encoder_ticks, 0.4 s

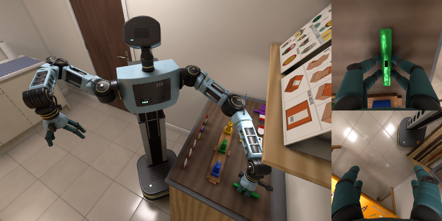R joints 64 135 -49 135 -61 92 97, 224 -430 1196, 0 0 -100, 0 100 0, 112, tips 19 -66 131, 19 66 131, -19 66 131, -19 -66 131. L joints 67 38 -84 52 -100 73 -36, 576 335 895, 0 0 -100, 63 -78 0, 15, tips 19 15 131, 19 -17 131, -19 -16 131, -19 16 130. Torso joints 810. Base. Camera 776 -111 1725, -73 19 -66, 29 96 -3
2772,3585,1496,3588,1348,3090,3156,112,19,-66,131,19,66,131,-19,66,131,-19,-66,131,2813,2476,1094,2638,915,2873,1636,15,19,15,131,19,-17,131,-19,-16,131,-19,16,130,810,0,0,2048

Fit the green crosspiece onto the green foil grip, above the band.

2773,3586,1495,3588,1348,3090,3156,112,19,-66,131,19,66,131,-19,66,131,-19,-66,131,2853,2624,1103,2899,912,2946,1964,0,19,3,126,19,2,123,-19,2,123,-19,-2,122,810,0,0,2048
